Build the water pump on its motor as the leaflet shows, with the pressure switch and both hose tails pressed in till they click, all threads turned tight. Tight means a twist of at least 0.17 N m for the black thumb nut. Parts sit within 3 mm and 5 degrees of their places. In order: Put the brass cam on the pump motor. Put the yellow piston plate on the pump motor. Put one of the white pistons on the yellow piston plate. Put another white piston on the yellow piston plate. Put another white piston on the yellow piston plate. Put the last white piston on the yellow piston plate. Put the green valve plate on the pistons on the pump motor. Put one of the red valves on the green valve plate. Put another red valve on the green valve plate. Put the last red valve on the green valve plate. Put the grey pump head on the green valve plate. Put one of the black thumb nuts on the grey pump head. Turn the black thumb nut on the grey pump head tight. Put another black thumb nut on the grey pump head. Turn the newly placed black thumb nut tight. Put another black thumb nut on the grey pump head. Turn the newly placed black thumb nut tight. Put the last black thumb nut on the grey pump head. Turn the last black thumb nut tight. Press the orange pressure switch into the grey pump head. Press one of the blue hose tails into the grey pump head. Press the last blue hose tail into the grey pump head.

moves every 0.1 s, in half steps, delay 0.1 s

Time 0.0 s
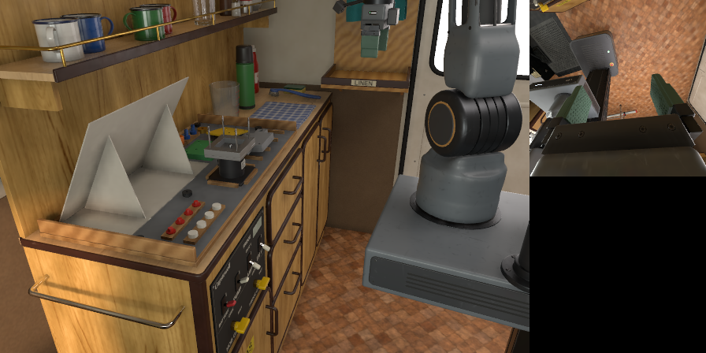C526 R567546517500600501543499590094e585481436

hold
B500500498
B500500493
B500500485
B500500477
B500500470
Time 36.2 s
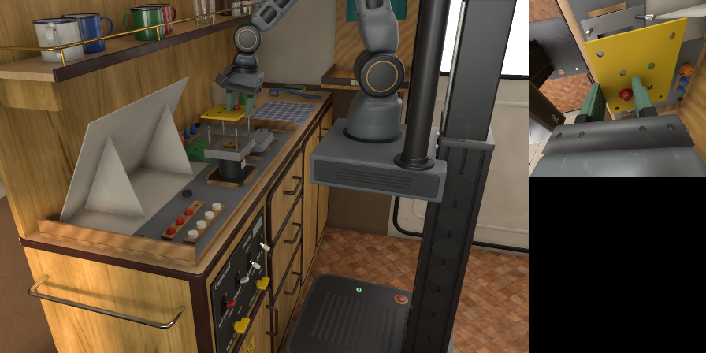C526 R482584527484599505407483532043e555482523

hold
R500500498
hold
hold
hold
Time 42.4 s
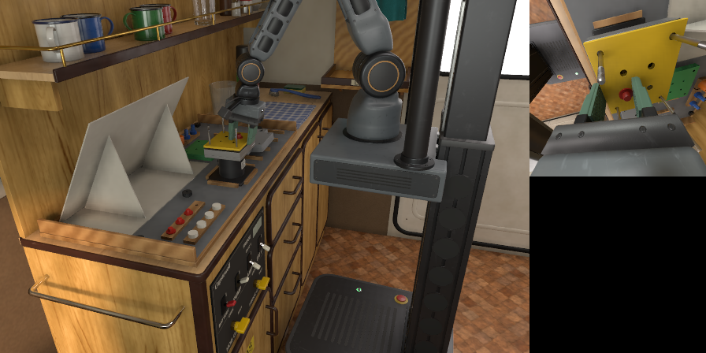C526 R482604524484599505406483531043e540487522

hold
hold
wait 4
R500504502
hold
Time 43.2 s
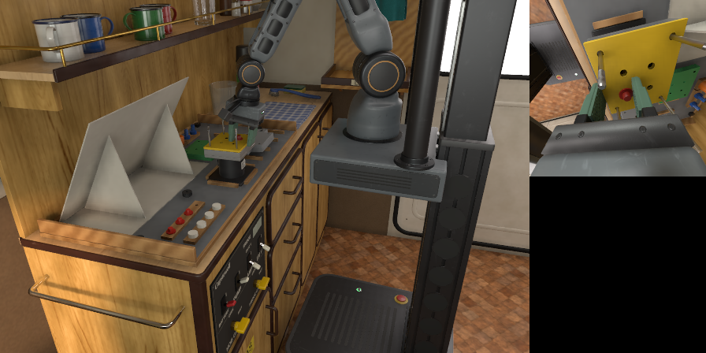C526 R482604524484599505406483530043e539487522

hold
hold
hold
hold
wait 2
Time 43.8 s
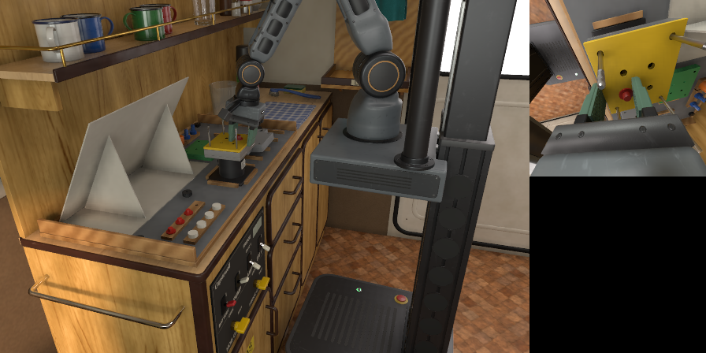C526 R482604524484599505406483531043e539487522

hold
hold
hold
hold
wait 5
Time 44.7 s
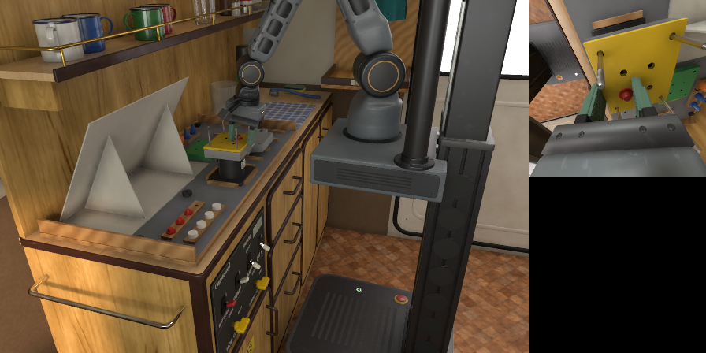C526 R482604524484599505406483531043e539487522

hold
R502504500500500500510
R502504500500500500507
hold
hold
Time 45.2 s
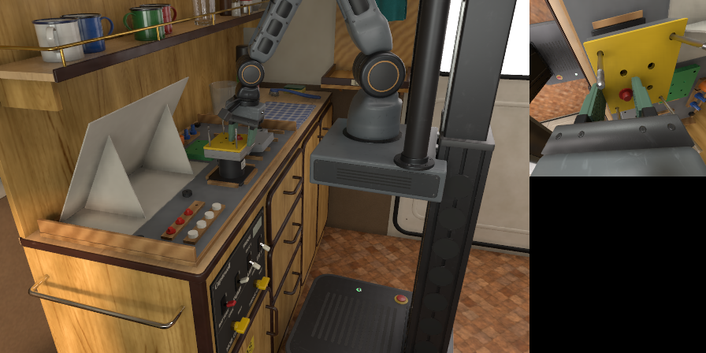C526 R482604524484599505406483531043e539487522

hold
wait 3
R498498500
R498482500
R500466500
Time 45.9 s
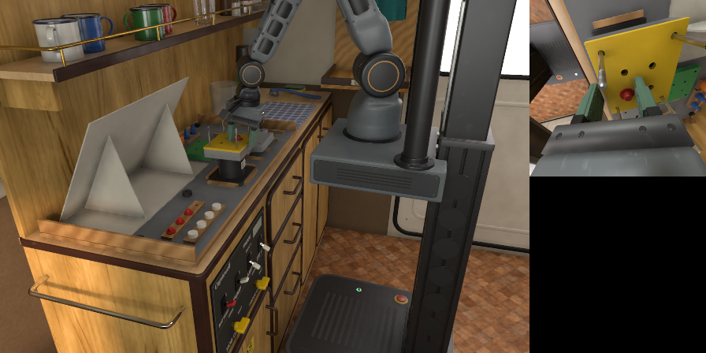C526 R482605524484599505406483531050e539487522

R502472500
R500490500
hold
hold
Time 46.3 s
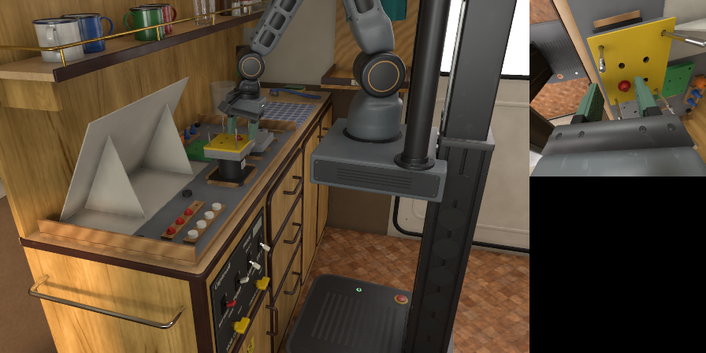C526 R482600524484599505406483531050e543485522

R494492506498500490469
R489484513495500482500
R489480513493500478500
R492482510493500480500
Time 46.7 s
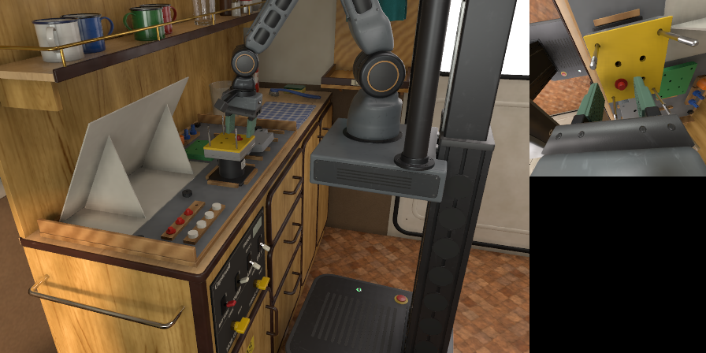C526 R481598526490599503405490531043e542486523

R494488506
hold
hold
hold
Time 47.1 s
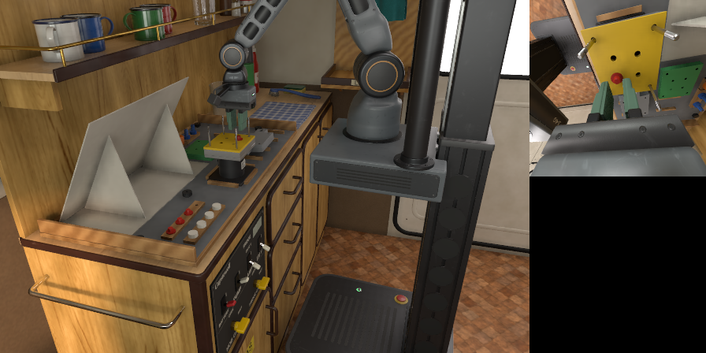C526 R480596527499600500405499531019e540486524

hold
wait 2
R500520500500500498500
R502536500
R502536500
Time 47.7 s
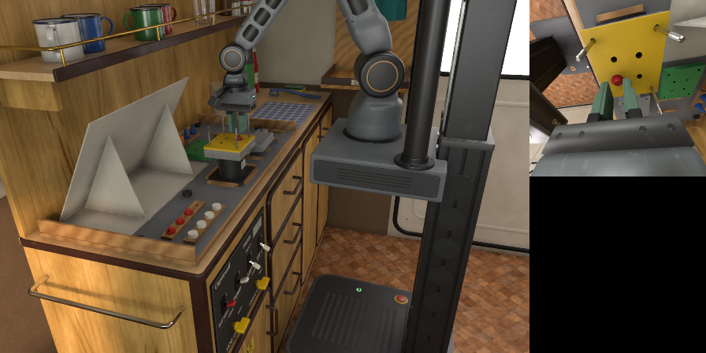C526 R480598527500600500405500531019e539487524

R502526500
hold
R500504500
R500500500
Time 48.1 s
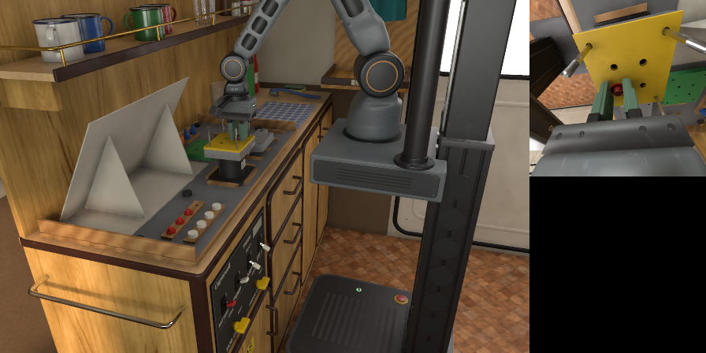C526 R480603527500600500405500531019e535489524

hold
R500500500500500500490
hold
hold
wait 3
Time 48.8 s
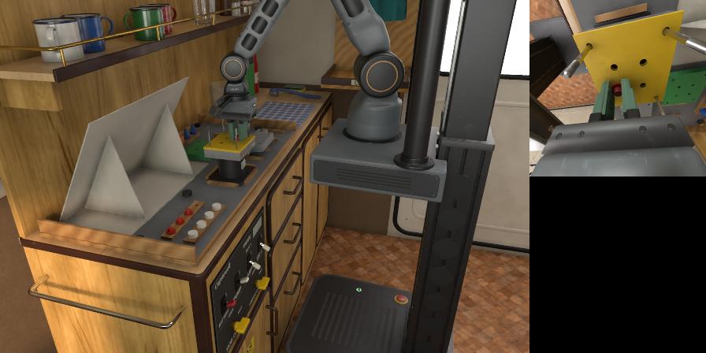C526 R480603527500600500405500531012e535489524

hold
R500500502500500500497
R500498502
R500488500
R498472500500502500500
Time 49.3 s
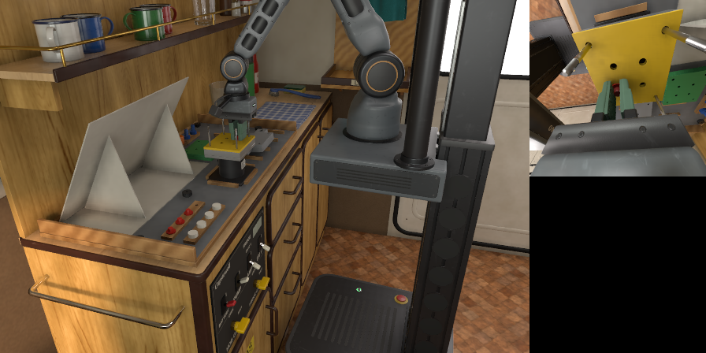C526 R480603527500600500405500531011e535489524

R492452510500512500500
R491440522500524500500
R494450536500534500500
R498472546500544500500
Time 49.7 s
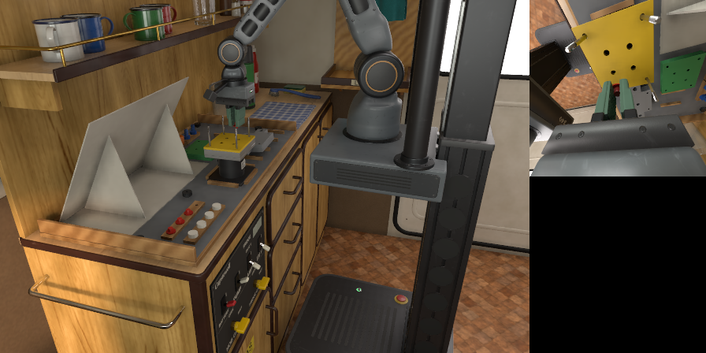C526 R479592530499600500409499542011e541486525

R492496552500552500500
R483516557500556500500
R467536564500564500500
R455550570500570500500
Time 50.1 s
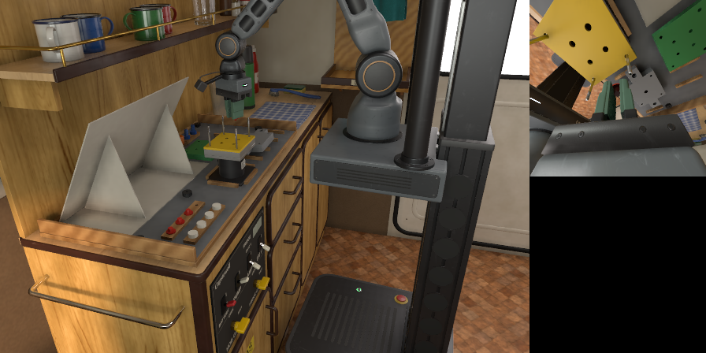C526 R476593542499600500433500574011e540487528

R447560572500572500500
R443562571502572500500
R443562569502570500500
R445562567502568500500
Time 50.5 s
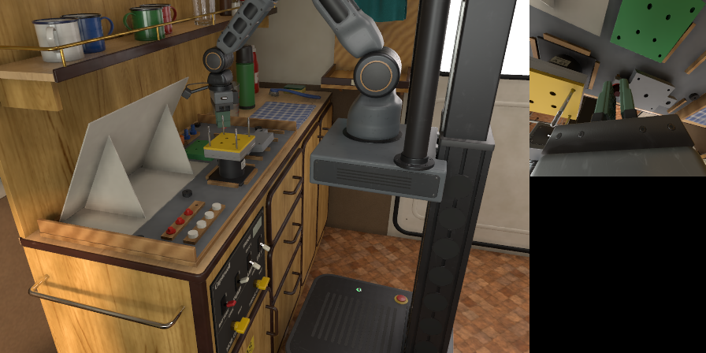C526 R465605557500600500480500598011e526496537

R451556560500562502500
R456546550500552502500
R468534538502538502500
R477524525502526500500
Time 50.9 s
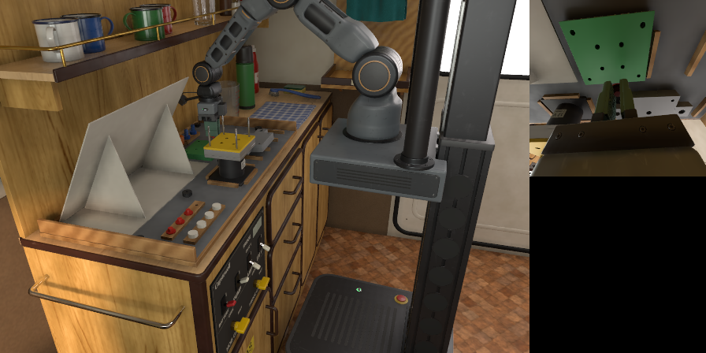C526 R455616570500600500523500597011e515509545

R489512513500514500500
hold
hold
hold
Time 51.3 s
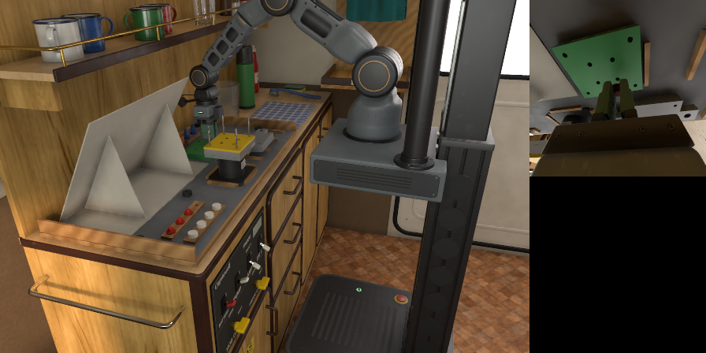C526 R453618572500600500531500595011e512513547

hold
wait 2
R500514500
R500528500
R500528500
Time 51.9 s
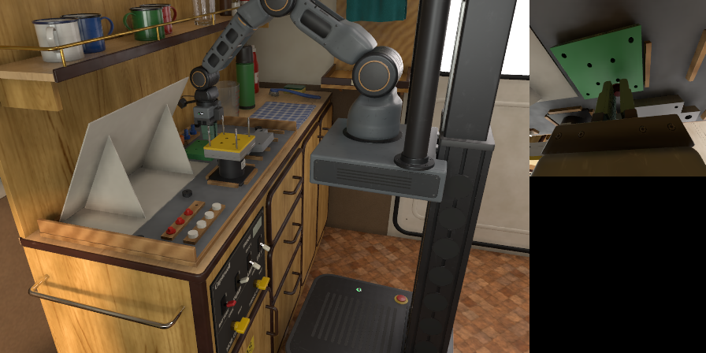C526 R453620572500600500531500595011e512514547

R500518500
R500514500
R500514500
hold
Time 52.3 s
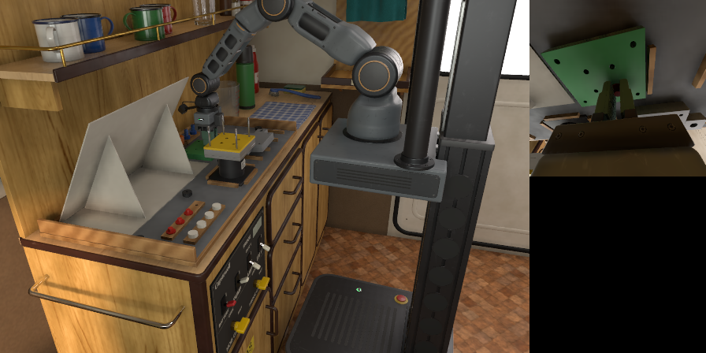C526 R453624572500600500531500595011e510517548

hold
R500502500500500500508
hold
hold
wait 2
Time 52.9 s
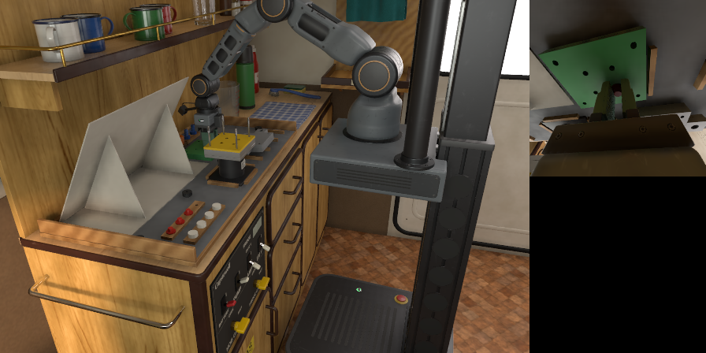C526 R453625572500600500531500595018e510517548

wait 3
R500498500
R500486500
R500474500
R500478500
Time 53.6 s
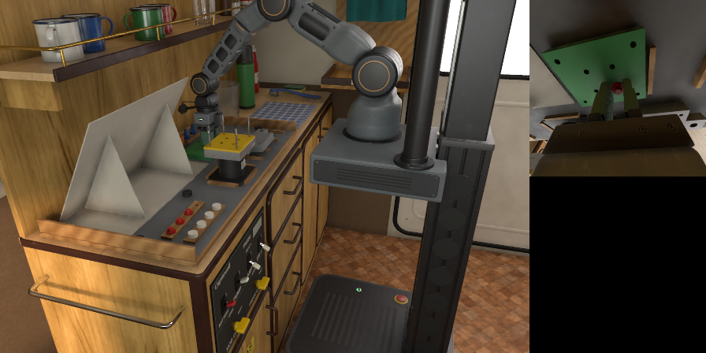C526 R453623572500600500531500595019e510517548

hold
hold
hold
R515480485500490500510
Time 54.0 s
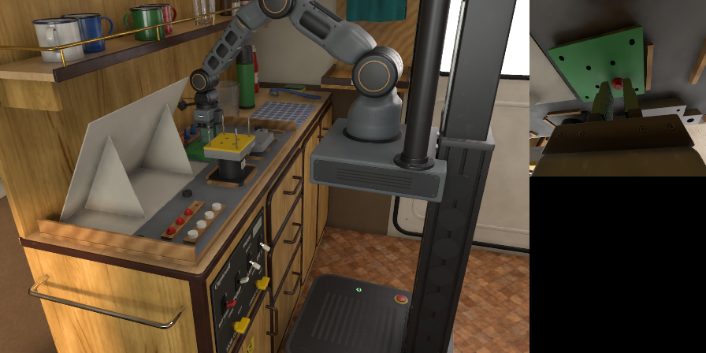C526 R453621572500600500531500595019e511515548

R531458469500480500500
R542440454500474502500
R548434448500470500500
R549430444500466500500
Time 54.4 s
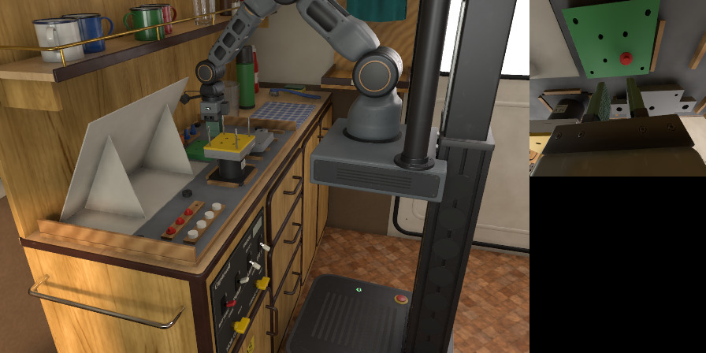C526 R460612565499600500516500599029e517506544

R551428444500466500500
R551428444500466498500
R549430442500466498500
R543438434498470498500
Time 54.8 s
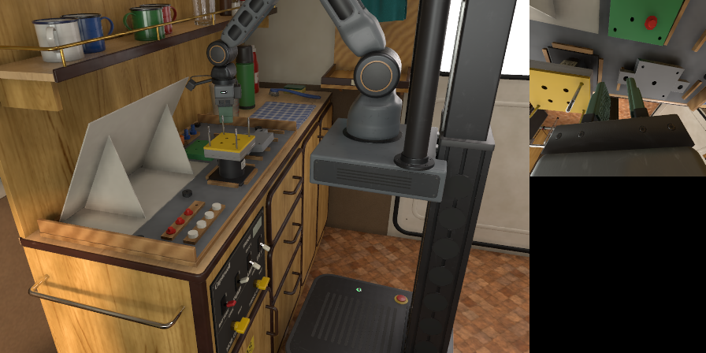C526 R471597552499600501491499600029e530493535

R534448422498476498500
R518466411
R503482402
R493494396500502500500
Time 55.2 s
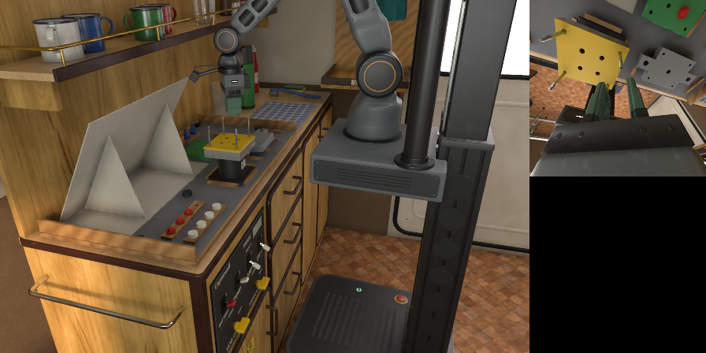C526 R476587535499600500478500597029e542486527

R489498394500504500500
R487500396
R487502396498504500500
R487514398498498500500
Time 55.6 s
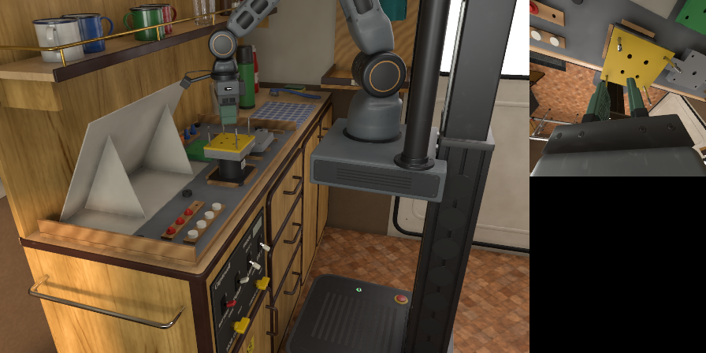C526 R474587513499600500479499598029e542486520

R488528402500490500500
R488552414500480500500
R489570426498470500500
R489580434498464500500
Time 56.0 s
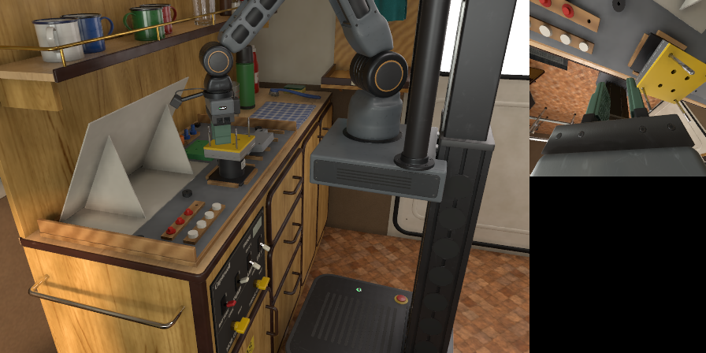C526 R472595494499600500470499595029e535489512

R489584436498462500500
R489584438500460500500
R489580442500462500500
R492568452500470500500
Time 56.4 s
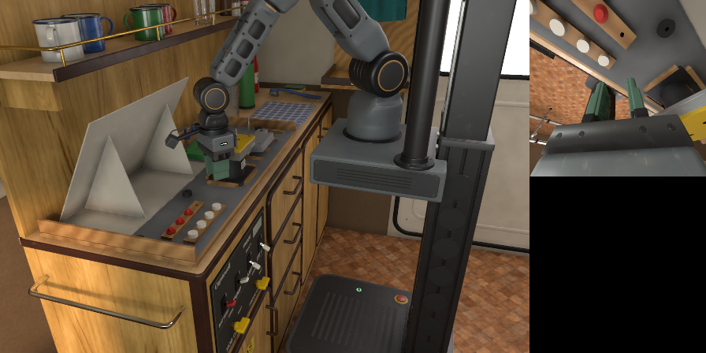C526 R469612480500600500444500583029e524499503

R494550466498478500500
R497526482498486502500
hold
R500500498500500500500
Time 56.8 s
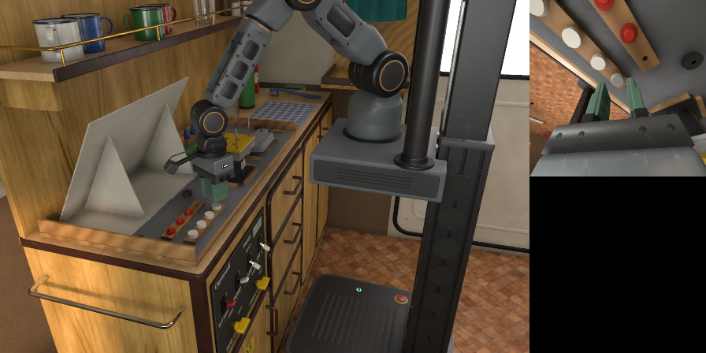C526 R468621474499600500433500574029e518507497

R500500500
hold
hold
hold
R500518500
